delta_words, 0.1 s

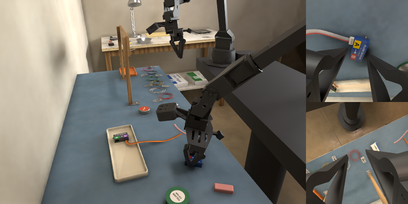R 96 234 880, 14 98 -15, 5 -16 -99, 37. L 83 401 455, -20 98 5, -24 0 -97, 39. Camera 418, -2 45 89, 100 4 0

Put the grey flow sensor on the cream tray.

R right 0 tipaway 0 L near 1 tipaway 0 open 5
